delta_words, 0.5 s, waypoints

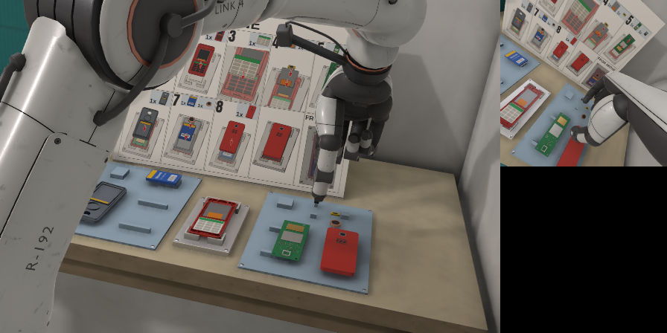R 148 404 835, -9 97 -21, 13 23 97, 45, tips 21 21 176, 21 112 177, 9 62 106, -14 57 94, -31 55 85. Base. Camera 486, 4 42 91, 100 -10 0

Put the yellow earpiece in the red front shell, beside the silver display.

R right 29 down 22 cw 10 tipright 3 close 1t500500500i500500500m500500500l500501499 B500500500
